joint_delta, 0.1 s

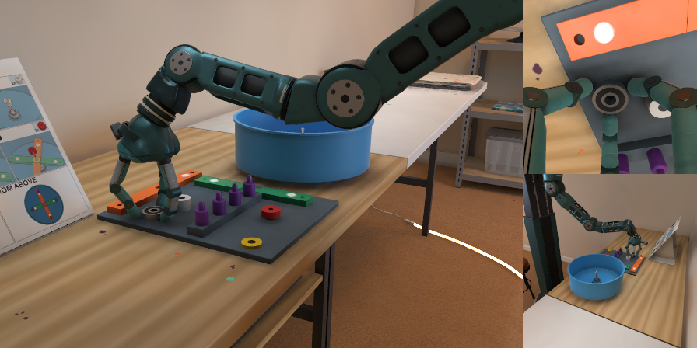R joints -10 44 59 24 -71 141, 643 140 26, 0 -1 -100, -67 -74 1, 46, tips 0 -31 152, 27 16 152, -27 16 153. Torso joints 624. Base. Camera 50 788 370, 48 -82 -31, -86 -51 1

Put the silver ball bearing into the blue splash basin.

R500500497500503498492t500505500i496498500m505497499 B500500500
